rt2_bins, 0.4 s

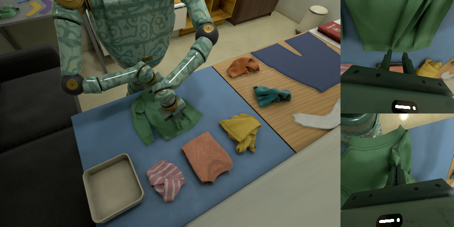R 255 36 28, 0 50 -87, -1 87 50, 3. L 493 4 74, 15 28 -95, -8 96 27, 29. Base. Camera 843 -227 746, -49 26 -83, 45 89 2

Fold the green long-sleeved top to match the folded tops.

0 128 128 128 128 128 128 254 123 165 137 102 141 148 189 128 128 128
